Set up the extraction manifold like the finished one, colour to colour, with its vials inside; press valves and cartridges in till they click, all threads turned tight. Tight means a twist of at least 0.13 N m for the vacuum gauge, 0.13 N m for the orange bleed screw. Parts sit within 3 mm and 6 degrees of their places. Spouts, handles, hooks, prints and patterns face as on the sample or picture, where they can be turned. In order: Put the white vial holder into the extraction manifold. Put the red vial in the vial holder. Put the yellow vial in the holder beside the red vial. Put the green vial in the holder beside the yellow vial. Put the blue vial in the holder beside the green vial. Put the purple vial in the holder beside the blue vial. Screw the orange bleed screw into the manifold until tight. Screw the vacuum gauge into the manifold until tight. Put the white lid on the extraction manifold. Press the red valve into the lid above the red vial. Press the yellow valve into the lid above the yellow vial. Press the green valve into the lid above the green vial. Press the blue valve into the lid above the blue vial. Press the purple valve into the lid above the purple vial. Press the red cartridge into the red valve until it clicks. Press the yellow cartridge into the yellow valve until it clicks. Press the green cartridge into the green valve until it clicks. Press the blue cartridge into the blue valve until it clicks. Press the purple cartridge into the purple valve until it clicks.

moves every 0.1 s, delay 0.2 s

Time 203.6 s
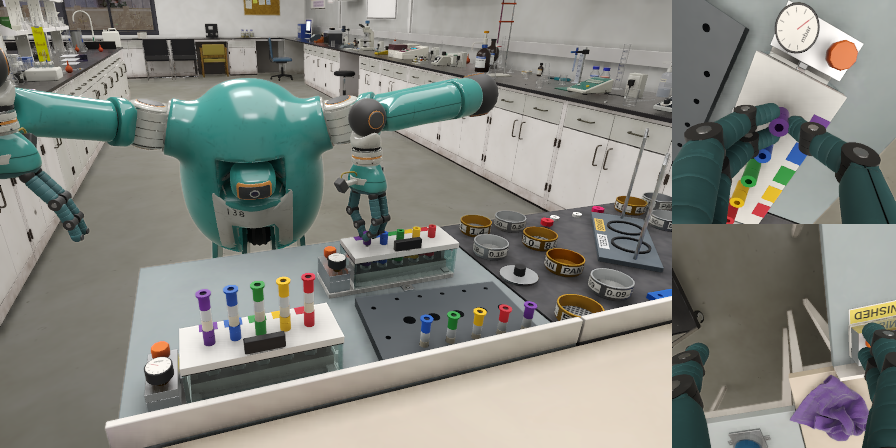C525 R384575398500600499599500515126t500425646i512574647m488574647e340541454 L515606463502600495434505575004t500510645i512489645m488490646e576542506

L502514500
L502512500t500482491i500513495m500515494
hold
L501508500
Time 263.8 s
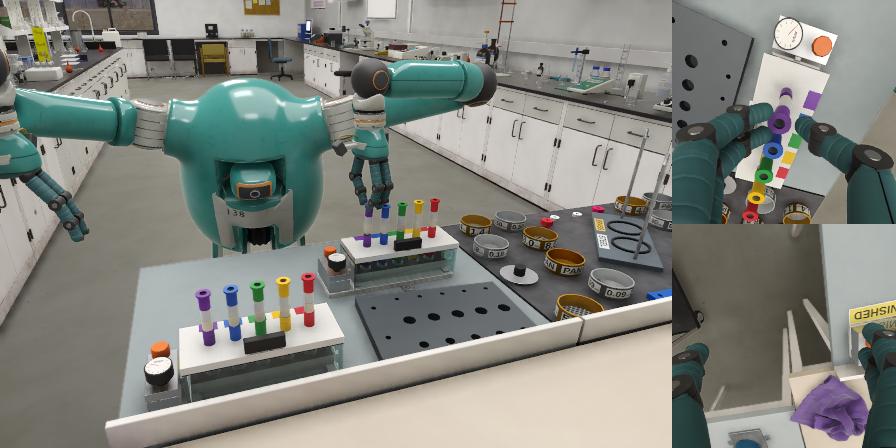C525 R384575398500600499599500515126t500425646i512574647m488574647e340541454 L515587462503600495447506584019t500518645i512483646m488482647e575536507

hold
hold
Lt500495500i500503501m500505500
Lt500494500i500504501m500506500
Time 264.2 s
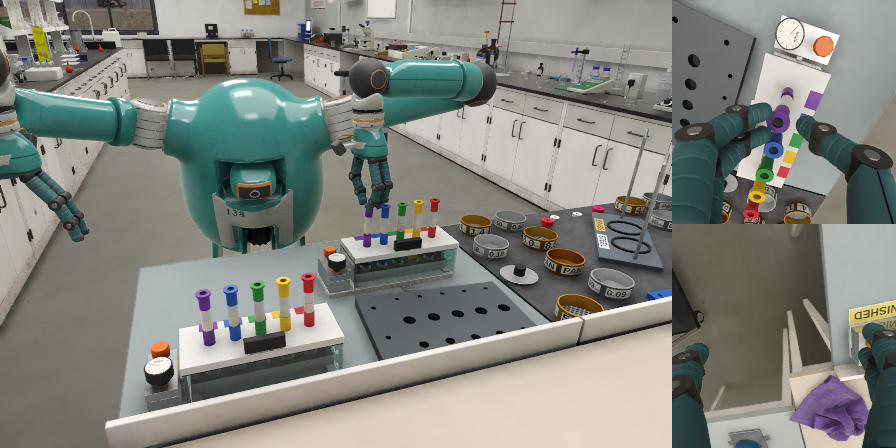C525 R384575398500600499599500515126t500425646i512574647m488574647e340541454 L515587462503600495447506584020t500519646i512482646m488482647e575536507

Lt500494499i500504500m500506499
Lt500494500i500506500m500506500
Lt500495498i500504498m500504498
Lt500489495i500509496m500509496
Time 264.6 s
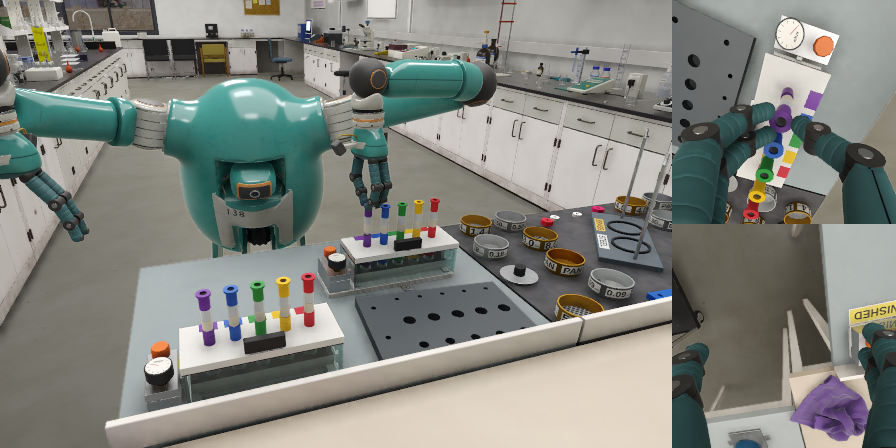C525 R384575398500600499599500515126t500425646i512574647m488574647e340541454 L515587462503600495447506584012t500514646i512485647m488486647e575536507

Lt500482491i500513494m500514494
Lt500481490i500514494m500514494
Lt500489495i500510496m500510496
L500502501t500491496i500510496
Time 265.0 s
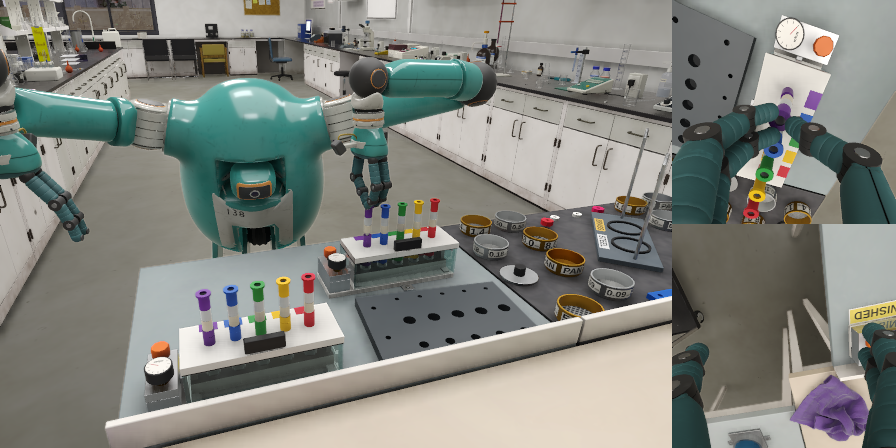C525 R384575398500600499599500515126t500425646i512574647m488574647e340541454 L515587462503600495447506584000t500507643i512488646m488491645e575536507

L499504502m500509496
L499506501t500490495i500511496m500510496
L500508500
L501510500t500488494i500512495m500511495
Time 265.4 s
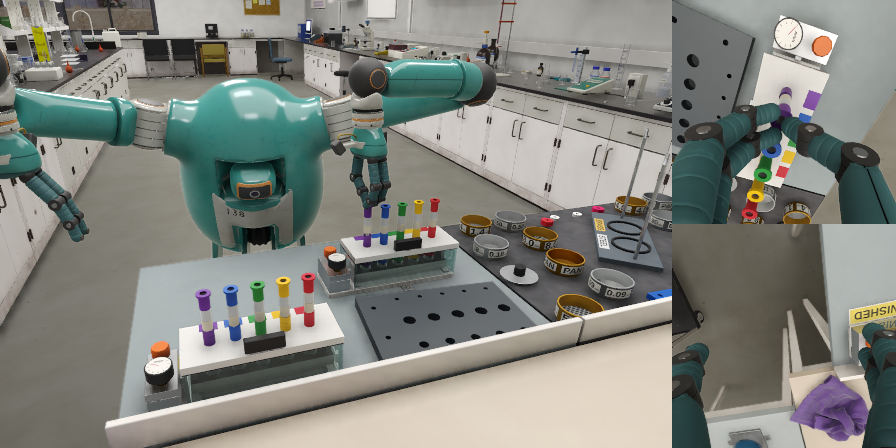C525 R384575398500600499599500515126t500425646i512574647m488574647e340541454 L515587463503600495447506584000t500507643i512489645m488491645e575536507

L501512501
L501514501
L502515500
L502513500
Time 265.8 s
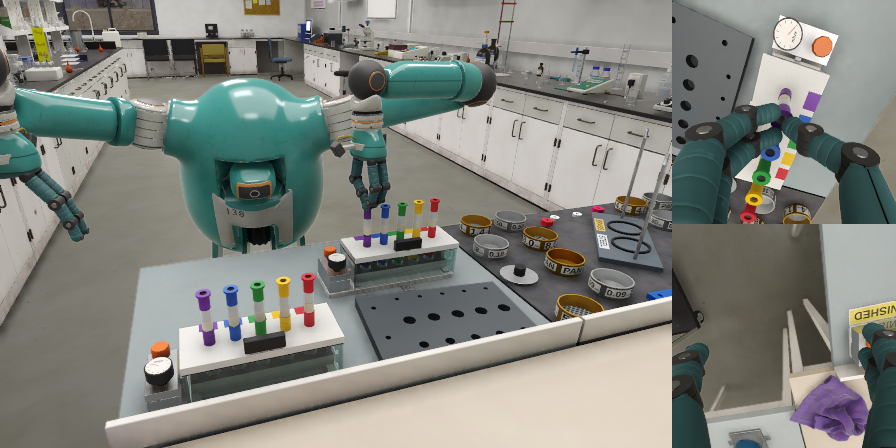C525 R384575398500600499599500515126t500425646i512574647m488574647e340541454 L515589463503600494447506584000t500507643i512489645m488492645e575536507

hold
L501509500
L501505500
L500504500
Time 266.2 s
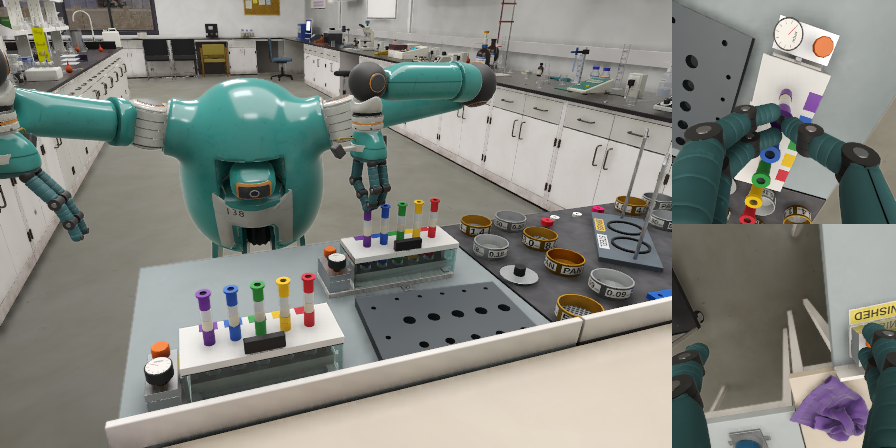C525 R383575398500600499599500515126t500425646i512574647m488574647e340541454 L515589463503600494447507584000t500507642i512489645m488491645e575537508

hold
hold
hold
L501502500
L501500500t500498498i500503498m500502498
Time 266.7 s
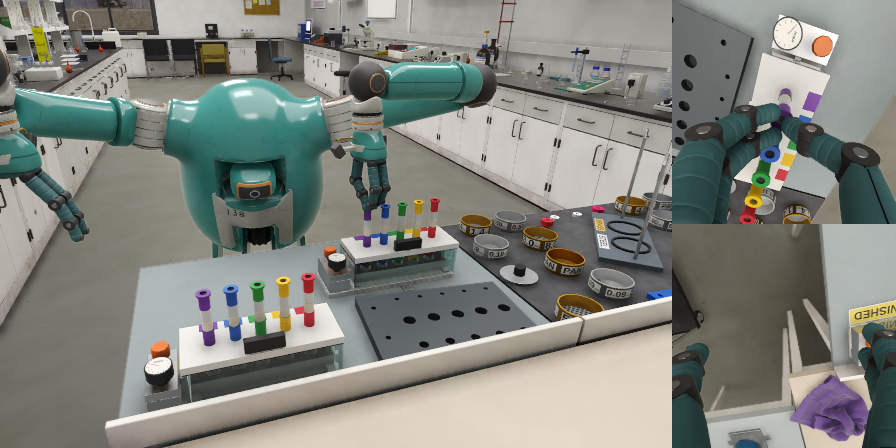C525 R384575398500600499599500515126t500425646i512574647m488574647e341541454 L515589463503600495447506584000t500507643i512489645m488491645e575537507

L500495500t500517502i500486501m500484501
L500489500t500531503i500474502m500472502
L500481500t500530503i500475502m500473502
L500475500
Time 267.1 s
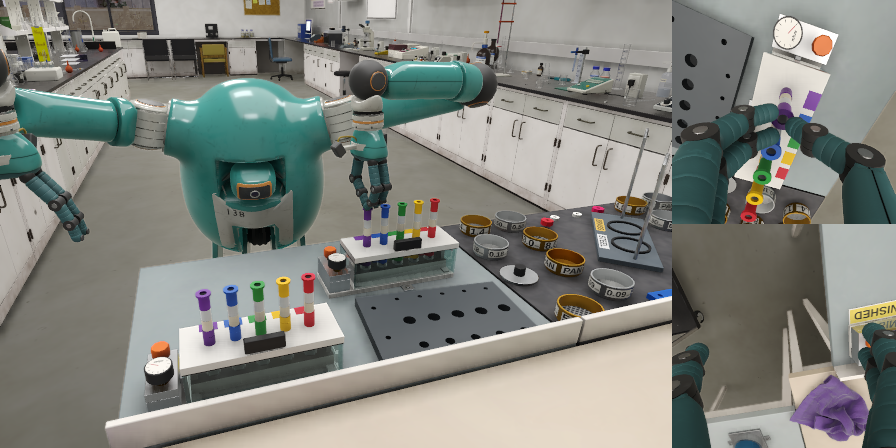C525 R384575398500600499599500515126t500425646i512574647m488574647e340541454 L515587463503600495446506584026t500521645i512478646m488479646e575536507

L500468500t500507500
L500465500
L500472500
L500483500
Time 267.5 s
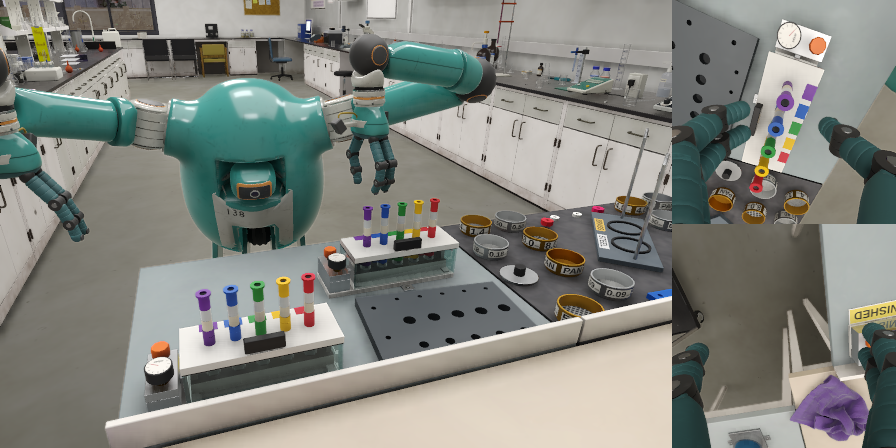C525 R384575398500600499599500515126t500425646i512574647m488574647e340541454 L515575463503600495446506584059t500539646i512463647m488463647e574534507

L500492501
hold
hold
hold
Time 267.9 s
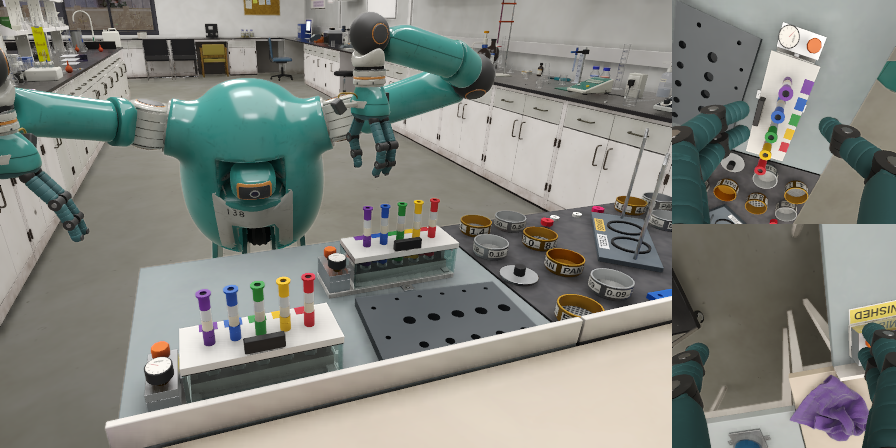C525 R384575398500600499599500515126t500425646i512574647m488574647e340541454 L515569463503600495446506584060t500539646i512463647m488462647e572532506

hold
hold
hold
hold
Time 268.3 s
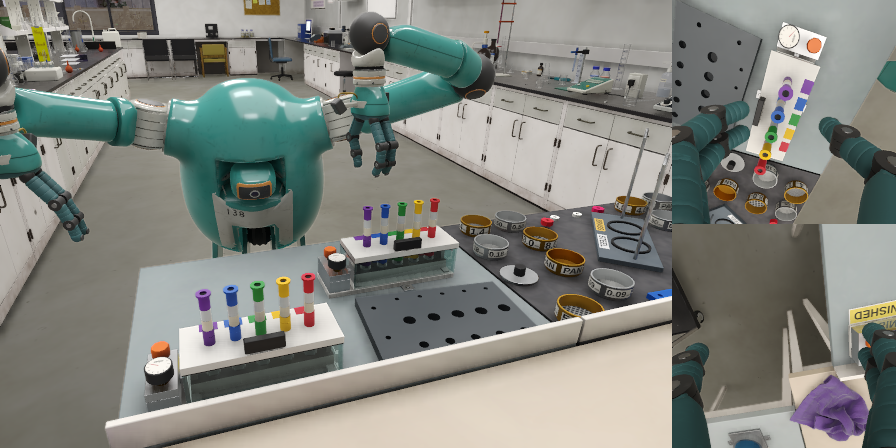C525 R384575398500600499599500515126t500425646i512574647m488574647e340541454 L515569463503600495446506584060t500539646i512463647m488462647e572532506

hold
hold
hold
hold
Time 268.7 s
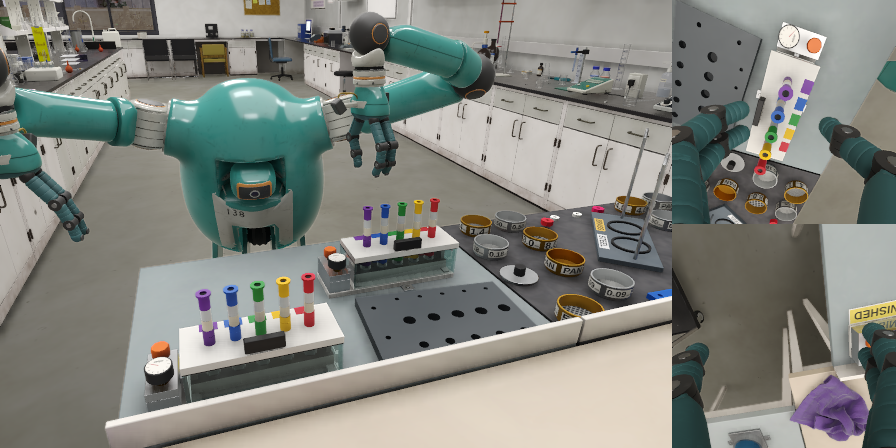C525 R384575398500600499599500515126t500425646i512574647m488574647e340541454 L515569463503600495446506584060t500539646i512463647m488462647e572532506

done
